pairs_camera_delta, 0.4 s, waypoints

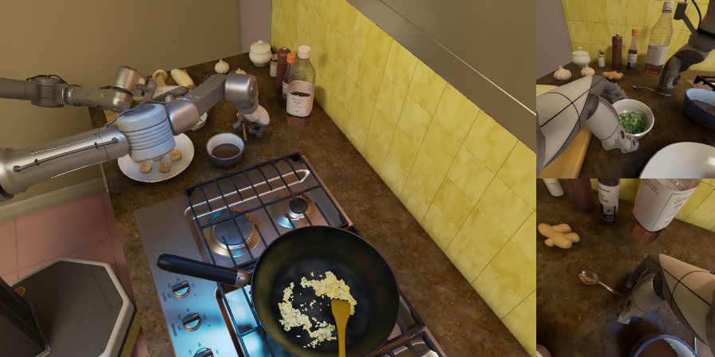R -73 -159 1310, -46 47 76, 87 7 48, 15, tips 17 31 122, 16 79 126, 7 47 80, -11 44 71. L -251 -205 1331, 51 80 31, -72 59 -36, 76, tips 11 -5 134, 26 -100 136, 7 -94 135, -11 -47 60. Camera 1814, 1 -65 -76

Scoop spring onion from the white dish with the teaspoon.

R: position x=+1 y=-5 z=-5 rotation rx=+3.1 ry=+12.0 rz=-7.3 grip=-3 thumb thumb_x=+0 thumb_y=+0 thumb_z=+0 index index_x=+1 index_y=-8 index_z=-2 middle middle_x=+0 middle_y=+0 middle_z=-1 ring ring_x=+0 ring_y=+0 ring_z=+0 | L: position x=-1 y=+0 z=-1 grip=-15 thumb thumb_x=-1 thumb_y=-15 thumb_z=-1 index index_x=-1 index_y=+7 index_z=+1 middle middle_x=+0 middle_y=+7 middle_z=-1 ring ring_x=+0 ring_y=+1 ring_z=+0
